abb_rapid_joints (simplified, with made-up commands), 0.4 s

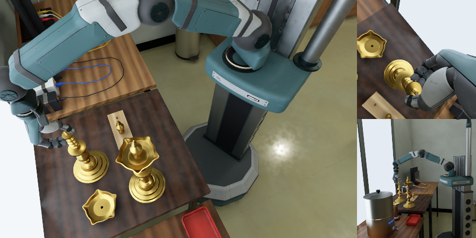R joints 26 56 57 66 -5, 611 -258 239, -56 21 -80, 75 -28 -60, 29, tips 11 23 124, 21 68 124, 4 67 124. Torso joints 697. Base. Camera 670 218 855, -43 -35 -83, -64 77 1
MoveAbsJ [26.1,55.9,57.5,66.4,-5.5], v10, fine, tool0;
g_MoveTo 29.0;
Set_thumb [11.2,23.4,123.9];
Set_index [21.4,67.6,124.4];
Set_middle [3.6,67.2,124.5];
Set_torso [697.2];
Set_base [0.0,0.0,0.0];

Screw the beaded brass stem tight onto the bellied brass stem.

MoveAbsJ [26.6,55.5,58.4,66.0,2.2], v10, fine, tool0;
g_MoveTo 40.8;
Set_thumb [12.1,16.7,124.1];
Set_index [21.0,75.2,124.6];
Set_middle [3.5,74.6,124.8];
